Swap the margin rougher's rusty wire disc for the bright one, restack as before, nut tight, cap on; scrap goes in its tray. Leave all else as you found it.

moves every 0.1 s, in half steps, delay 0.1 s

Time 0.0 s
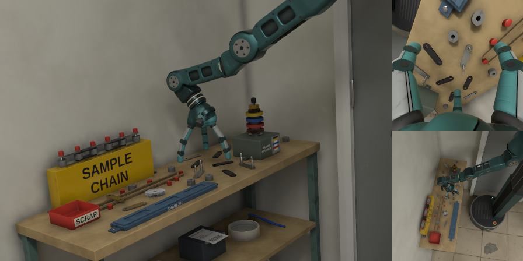C514 R497627696500600500416500555148t500416653i573542653m427542653e535544675

hold
B500500502
B500500508
B500500516
B500500525
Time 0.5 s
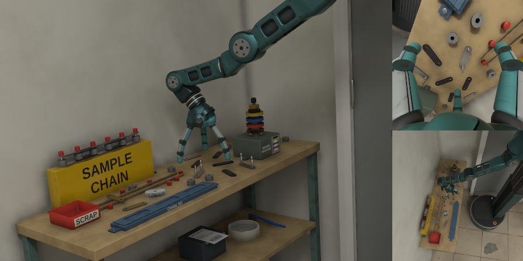C514 R496627694500600500415500553148t500416653i573542653m427542653e535544675

R499500498 B500500532
B500500539
R499500498 B500500546
B500500553
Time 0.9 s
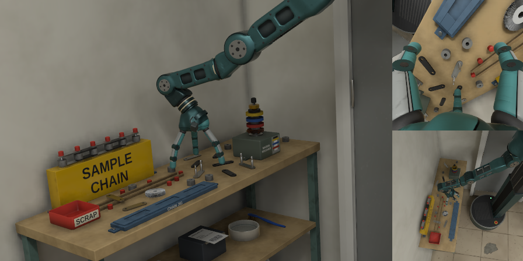C514 R490627682500600500410500544148t500416653i573542653m427542653e531544667

R501500497 B500500558
B500500563
B500500568
B500500573
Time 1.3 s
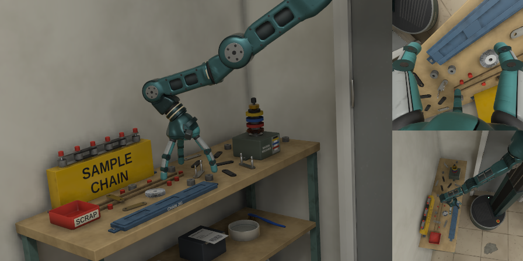C514 R483627658500600500404500527148t500416653i573542653m427542653e526544652

B500500577
B500500579
R499498498 B500500581
B500500582
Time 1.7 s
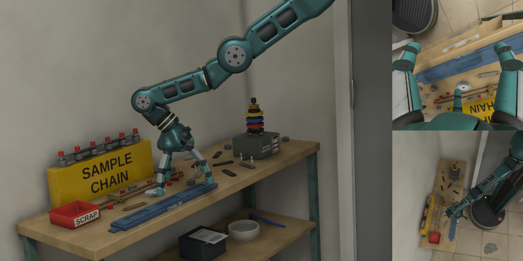C514 R479627626500600500400500504148t500416653i573542653m427542653e523544631

B500500583
B500500583
B500500582
B500500580
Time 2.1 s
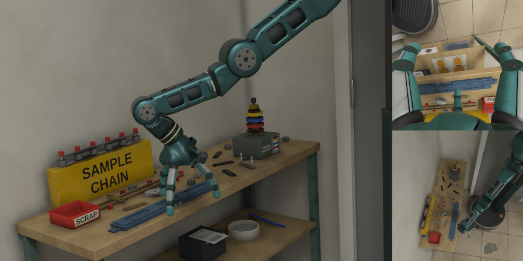C514 R486627589500600500403500476148t500416653i573542653m427542653e526544603

B500500578
B500500574
B500500570
B500500566
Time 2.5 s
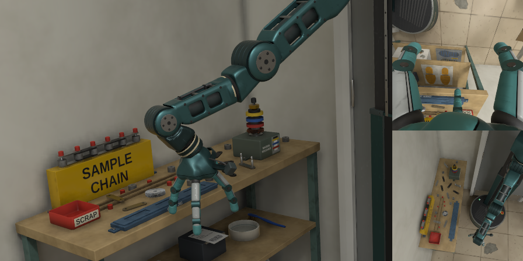C514 R496627564500600500410500457148t500416653i573542653m427542653e532544588

B500500560
R499500503 B500500554
B500500547
B500500541
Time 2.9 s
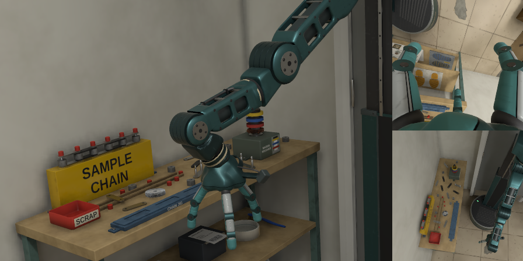C514 R510627544500600500419500442148t500416653i573542653m427542653e542544574

B500500534
R498500501 B500500527
B500500519
B500500511
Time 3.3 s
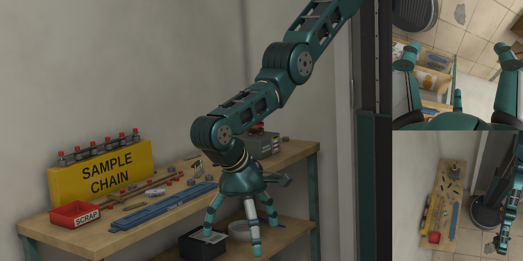C514 R518627535500600500425500434148t500416653i573542653m427542653e548545566

R498500501
B502500494
B504500483
B507500472
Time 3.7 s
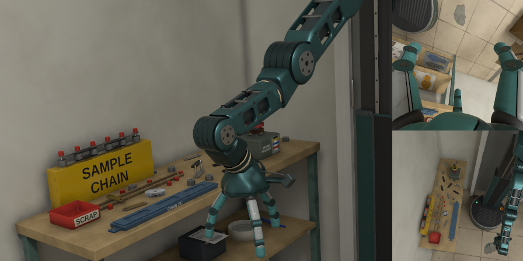C514 R518627534500600500425500434148t500416653i573542653m427542653e548544565

B509500463
R497502502 B512500454
B514499446
B516499439
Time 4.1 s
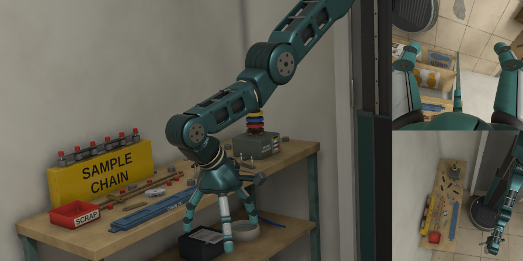C514 R501627546500600500416500445148t500416653i573542653m427542653e535544572

R498500501 B517499433
B518499428
B519499424
B520498421
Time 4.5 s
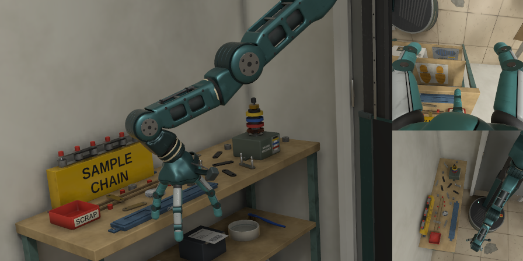C514 R482627564500600500408500462148t500416653i573542653m427542653e523544582

B520498420
B521498421
B520498423
B519498425
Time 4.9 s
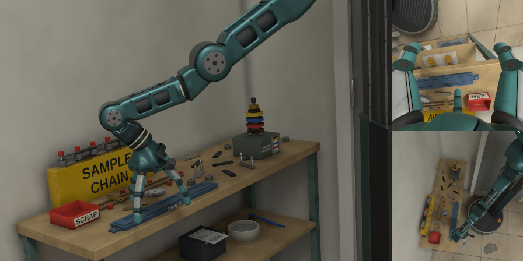C514 R463627593500600500401500485148t500416653i573542653m427542653e507544600

B518498428
B518499434
B516499441
B513499447
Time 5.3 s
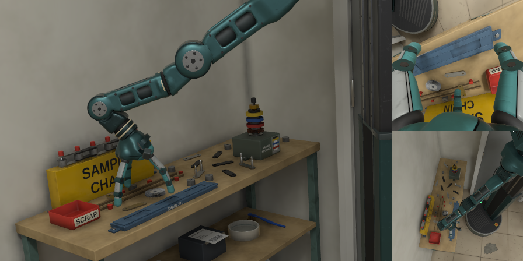C514 R451627624500600500400500509148t500416653i573542653m427542653e495544624

B511499454
B509499464
R503498498 B507499474
B504499484
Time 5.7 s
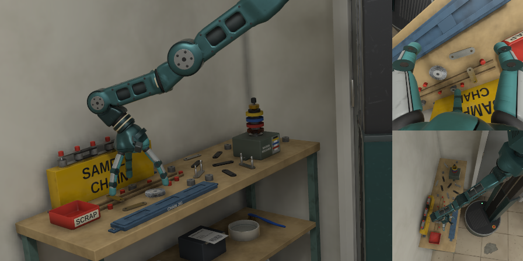C514 R449627640500600500402500520148t500416653i573542653m427542653e492544635

R500500496
hold
hold
hold
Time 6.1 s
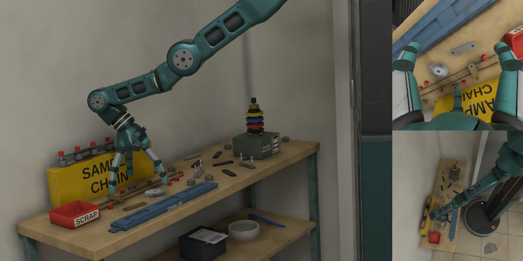C514 R449627641500600500402500521148t500416653i573542653m427542653e491544635

hold
hold
R498500515498486501500t500505500i495497500m505497500 B500500500
R498498530496470505500t500511500i491495500m509495500
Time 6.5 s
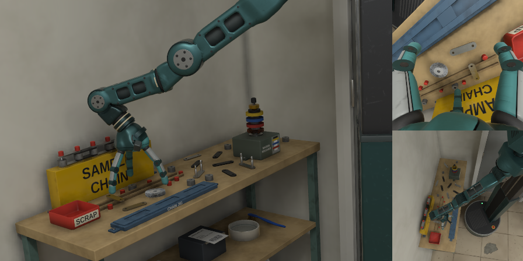C514 R449627641500600500402500520148t500416653i572542653m428542653e491544635

R498496542494458506500t500511500i490494500m510494500
R503496550492450503500t500509500i491495500m509495500
R507490560488440500500t500506500i491495500m509495500
R517488567486432497500t500505500i491495500m509495500
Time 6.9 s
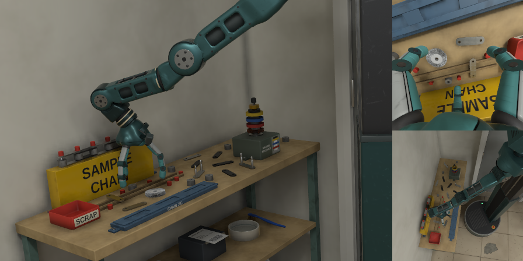C514 R449626651498600494401497486123t500430653i560535653m440535653e492545639

R527482573484428494500t500505500i491495500m509495500
R537474576482426490500t500507500i491495500m509495500
R547468581480428487500t500508500i490494500m510494500
R556462588479432485500t500508500i490494500m510494500
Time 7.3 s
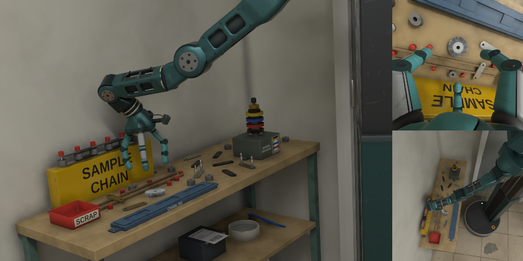C514 R457621669513597481426496432097t500439653i547527653m453527653e497548647

R558456596476440489500t500508500i490494500m510494500
R562454601478448495500t500508500i490494500m510494500
R563454602482462502500t500508500i489494500m511494500
R566458603488474508500t500509500i489494500m511494500
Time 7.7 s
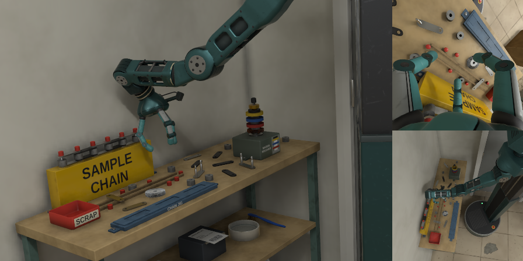C514 R469612688525593474454487412074t500448653i537521653m463521653e503551655

R567458602494484513500t500512500i489494500m511494500
R571462600500494514500t500512500i489493500m511493500
R576464596505502516500t500513499i495497499m505497499
R582466592510508515500t500513499i495497499m505497499
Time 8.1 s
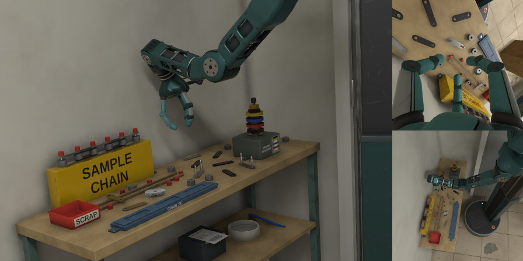C514 R486602713516595473464480409042t500464653i523513653m477513653e517556667

R588464586511512514500t500513500
R594464580514514510500t500509497i485491494m515491494
R601466573515518509500t500501500i499500500m501500500
R603468565516520506500t500504499i497498499m503498499
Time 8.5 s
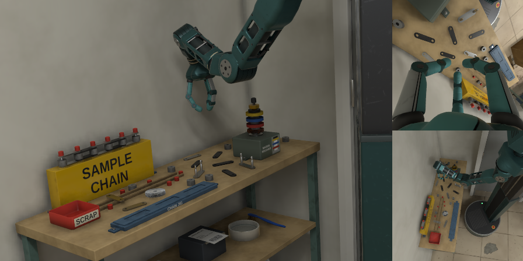C514 R503595729506598480457485411021t500477651i514508650m486508650e526558673

R605470557517520504500t500519492i483490489m517490489
R604470548515520502500t500499501i504502502m496502502
R593474538513520501500t500494503
R577478527512516500500
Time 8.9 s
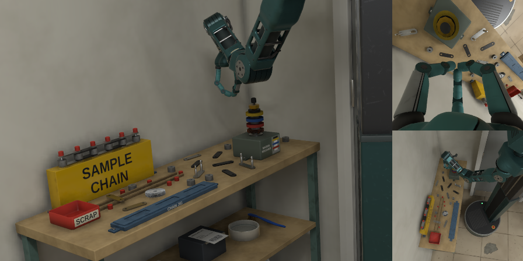C514 R528588742499600492443493418019t500480651i515508651m485508651e540560678

R561484518509512499500
R551488513506510498500
R547488510506510498500
R543488508506510498500
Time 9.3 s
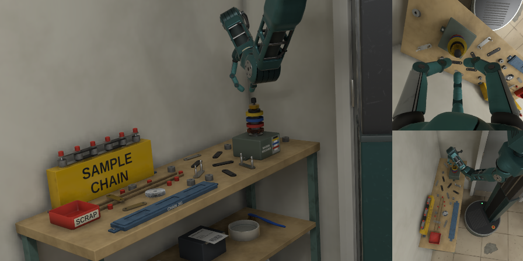C514 R539585745499600497437498423029t500477652i519511653m481511653e545561679

R527492504
R508496502502502499500
R500500500
hold
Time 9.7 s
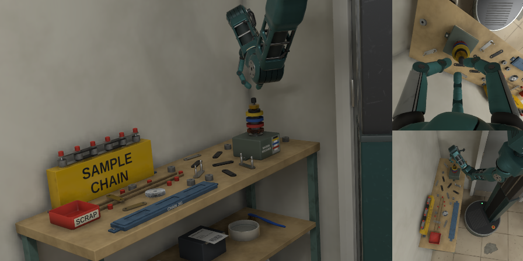C514 R544584746500600500434500425029t500477652i520511653m480511653e547561679

hold
hold
R491514494
R484528486
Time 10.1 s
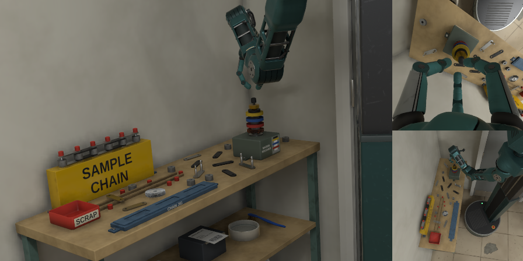C514 R543585746500600500434500425029t500477652i520511653m480511653e547562678

R484542486
R490548492
R495540496
R499526498
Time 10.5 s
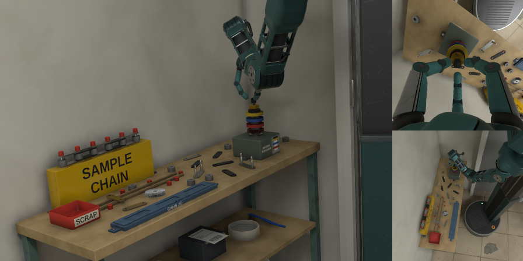C514 R541594744500600500434500425029t500477652i520511653m480511653e547565674

R500512500
hold
hold
Rt500502500i497499500m503498500
Rt500505500i496497500m505497500
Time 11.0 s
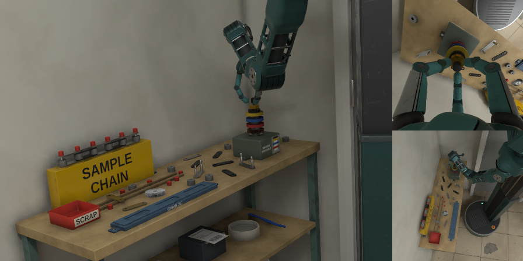C514 R541596744500600500434500425029t500477652i520511653m480511653e547565673

Ri495497500
Rt500505500i495497500m505497500
Rt500505500i495497500m505497500
Rt500499500i495497500m505497500
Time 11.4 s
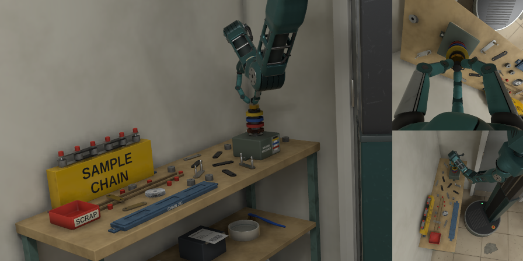C514 R541596744500600500434500425017t500482653i514508653m486508653e547565673

Rt500499500i499500500m505497500
Rt500516492i481489488m518489488
Rt500531481i465480470m534481470
Rt500533478i462478464m536479464
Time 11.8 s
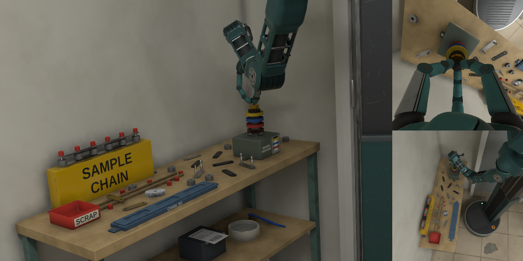C514 R541596744500600500434500425012t500484652i512507653m490506653e547565673

Rt500529482i466480470m532482471
Rt500531479i462478464m534480467
Rt500534476i459476458m537478461
Rt500537472i457475452m540477455
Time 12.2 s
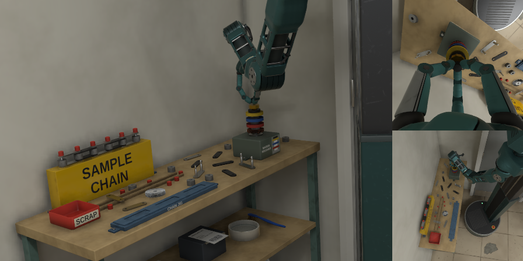C514 R541596744500600500434500425010t500485651i512507652m490506652e547566673

Ri457475453
Rt500536473
R501490497
R501482497
R501476497
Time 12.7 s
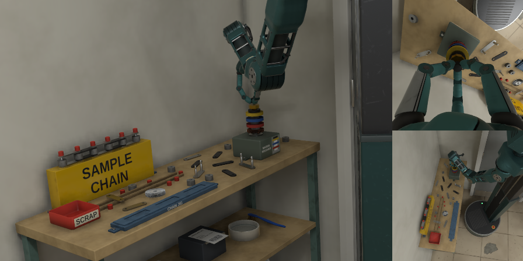C514 R541596744500600500434500425009t500486651i512507652m491505651e547565673

R501480497t500534476i458475457m538478460
R502482499t500529481i463477465m534481469
R501484502t500526484i466479470m531483473
R499486503i465479469
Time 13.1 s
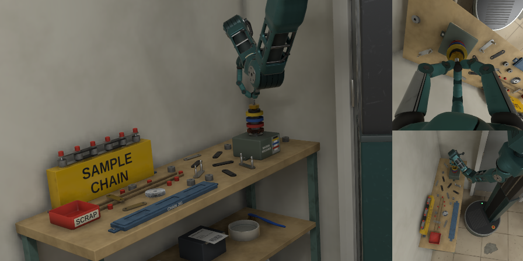C514 R541591744500600500434500425010t500486651i513507652m491505651e546564675

R498488501i465479469
hold
hold
Ri465478469m531483473
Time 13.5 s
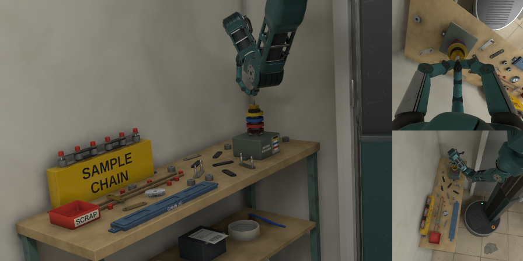C514 R541589744500600500434500425010t500486651i512507652m491505651e546564676

R500500500i465478469m531483473
Ri465478469m531483473
Ri465478469m531483473
Rt501526484i465478469m531483473
Rt501526484i465478469m531483473
R499500498t501526484i465478469m531483473
R488504493500498500500t501526484i465478469
R476510485500494500500t501526484i465478469m531483474
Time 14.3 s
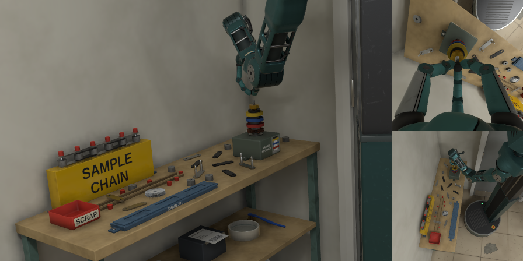C514 R541589744500600500434500425010t500486651i512507652m490505651e546564675

R457528473500486500500t501526484i465478468m531483473
R438546462500480500500t501526484i465478468m531483473
R426560455500478500500t501526484i465478468m531483473
R423568454500476500500t501526484i465478468m531483473
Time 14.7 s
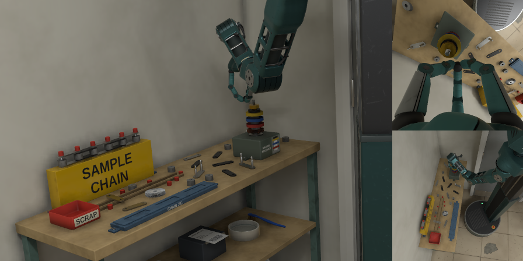C514 R532595738500600500441500419010t500486651i512507652m490506651e544567669

R423572454500476500500t501526484i465478468m531483473
R426572455500476500500t501526484i465478468m531483473
R426572455501476502500t501526484i465478468m531484473
R427574456499474503500t501528483i464477466m533482471
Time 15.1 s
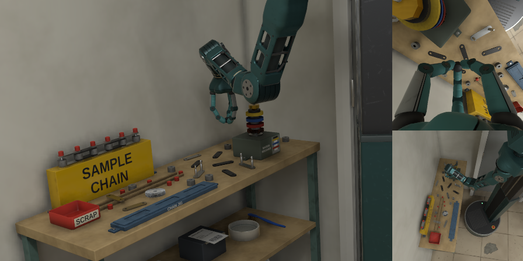C514 R513613727501600500459500409010t500486651i512507652m490506651e540573657

R432578456498474501500t501531479i461475459m537480465
R436578460500476500500t501534475i458474453m539479459
R450576470501480502500t501536474i457473451m541478457
R467568481501484502500t501535474i457473450m540478457
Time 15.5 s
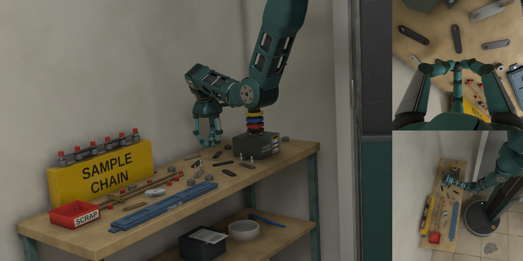C514 R499629718501600500477500403009t500486651i512507652m491505651e538574652

R484554489501490502500t501535474i457473451m540478457
R496540498t501535474i457473451m540478457
R500526500t501533476i459474454m539479461
R501514502t501524485i468479472m530485476
